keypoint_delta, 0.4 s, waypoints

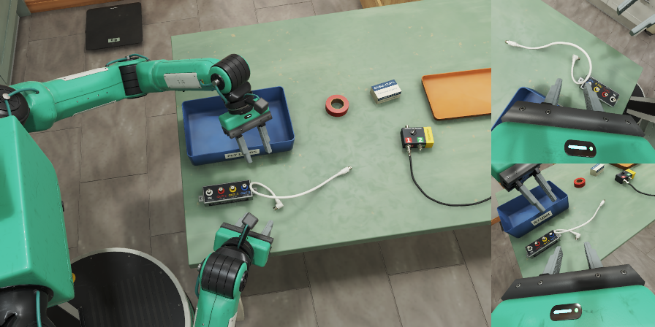R -40 1048 451, 28 60 75, 94 -1 -35, 44. L -38 1061 640, 26 83 -50, -87 -3 -50, 44. Camera 1173, -5 87 50, 100 6 0

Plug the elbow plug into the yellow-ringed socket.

R500500500 L502508494514499505489499493
